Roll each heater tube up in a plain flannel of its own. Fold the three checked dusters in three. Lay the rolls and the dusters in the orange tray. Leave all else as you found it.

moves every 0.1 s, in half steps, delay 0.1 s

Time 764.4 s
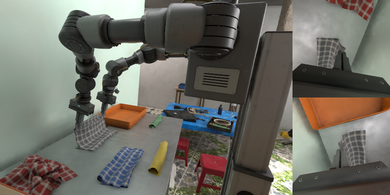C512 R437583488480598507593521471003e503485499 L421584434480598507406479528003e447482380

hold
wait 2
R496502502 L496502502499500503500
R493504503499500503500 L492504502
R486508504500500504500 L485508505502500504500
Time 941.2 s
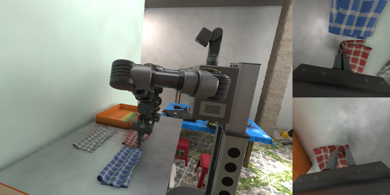C512 R513612500490599503596510473025e505515549 L498612451490599503404490527004e479513403

R510504498
R510506498500500498505
R510506498
R510506498498500498505
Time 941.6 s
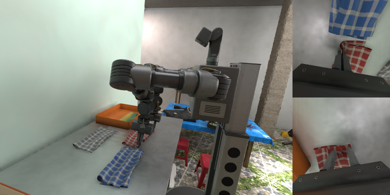C512 R514612499492600503596509473036e505515549 L498612451490599503404490527004e479513403

R510508498
R510508498500500500506
R510508498
R508508498
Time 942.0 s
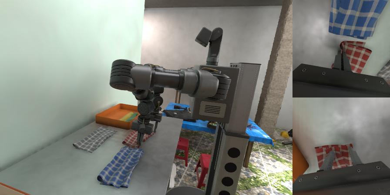C512 R516612499492600502596508473047e505516548 L498612451490599503404490527004e479513403

hold
R504510501
hold
hold
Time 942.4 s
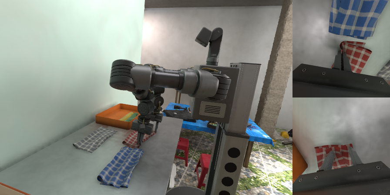C512 R517612498493600502596508472046e505516548 L498612451490599503404490527004e479513403

hold
hold
R500508502500500498500
R500508502499500496500
R500508502499500494500
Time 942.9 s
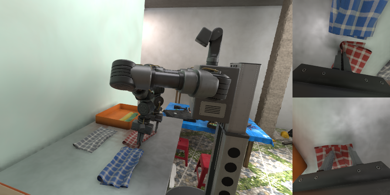C512 R517612498494600501596506472047e505516549 L498612451490599503404490527004e479513403

R500506500499500494500
R500506500499500494500
R500504502499500494495
hold
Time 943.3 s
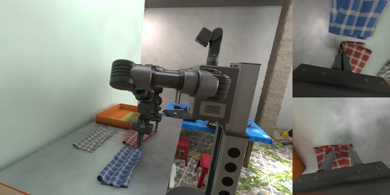C512 R517612498499600501596502472047e505517551 L498612451490599503404489527004e479513403

hold
hold
R502504500500500500496
hold
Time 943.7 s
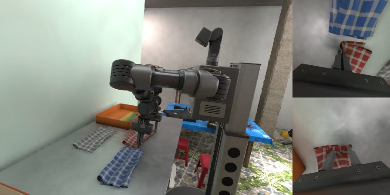C512 R517612498499600501596502472038e505517551 L498612451490599503404490527004e479513403

R504504499500500498496
R504504499
R506504499498500498495
R508504498
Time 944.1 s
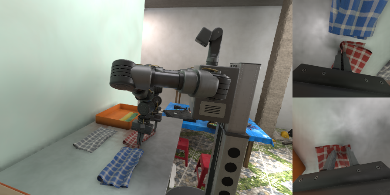C512 R517612498499600500596501472030e505517551 L498612451490599503404490527004e479513403

R508504498500500500496
R507504496
R507504496500500498496
R508504498
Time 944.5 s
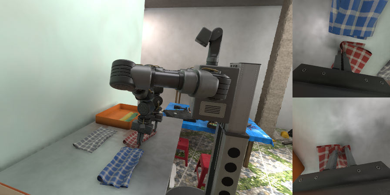C512 R519612498498600500596502472022e505517550 L498612451490599503404490527004e479513403

R508504500
R506504499
R506504499
hold
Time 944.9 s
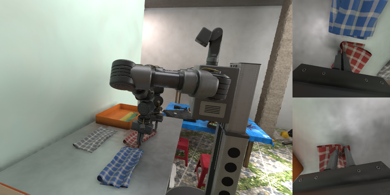C512 R519612498499600500596501472022e505517550 L498612451490599503404490527004e479513403

R504504499
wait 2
R502504500500498500505
hold
R502504502500500498500
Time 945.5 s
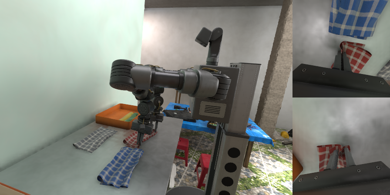C512 R520612498498600500596502473022e505517550 L498612451490599503404490527004e479513403

hold
R500504502500500498505
hold
R496504501500500500505
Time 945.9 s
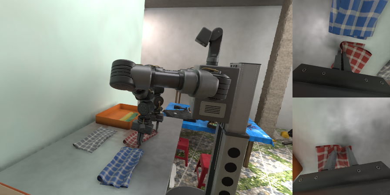C512 R520612498499600500596501473032e505517550 L498612451490599503404490527004e479513403

R494504501
R493504504500500500505
R493504504
R493504504500500498505
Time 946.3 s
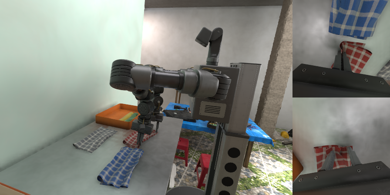C512 R519612498499600500596502473042e505517550 L498612451490599503404489527004e479513403

R492504502
R494504501
R494504501
hold
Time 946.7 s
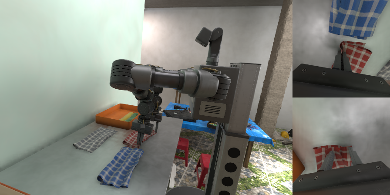C512 R518612498499600500596501473046e505517551 L498612451490599503404490527004e479513403

hold
R498504500
R498504500500500502500
R498504500501500504500
R500502500501500506500
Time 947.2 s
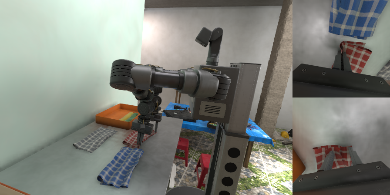C512 R517612498498600501596502473046e505517550 L498612451490599503404490527004e479513403

R500502500501500506500
R500502500501500504500
hold
R500502500500500502500
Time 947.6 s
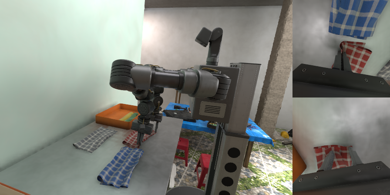C512 R517612498495600502596505473047e505516549 L498612451490599503404490527004e479513403

hold
hold
hold
R500502500500500502496e500490490
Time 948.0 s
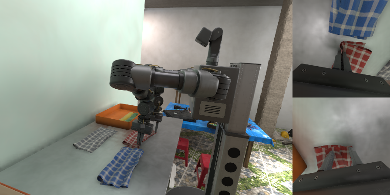C512 R517612498494600502596506473047e505516549 L498612451490599503404490527004e479513403

R500502500501500504493e499478486
R500502500501500506500
R502502500501500504493
R502502500501500504500
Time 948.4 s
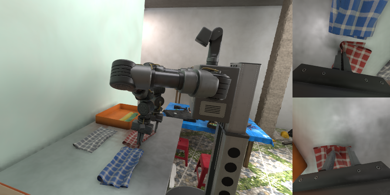C512 R517612498492600502596509473034e505513546 L498612451490599503404489527004e479513403

R504502501501500504496
R506502499
R506502499501500504496
R506502499
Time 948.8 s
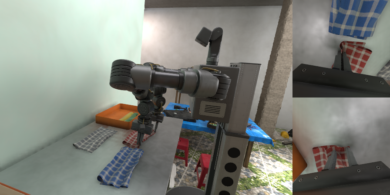C512 R518612498489599503596511473026e505513545 L498612451490599503404490527004e479513403

R506502499500500502496
R506502499500500502500
R506502499
R506502499501500504500
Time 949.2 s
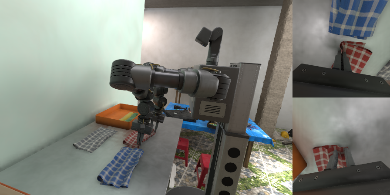C512 R519612498488599503595512473022e505513543 L498612451490599503404490527004e479513403

hold
R502502500
R502502500500500502500
hold
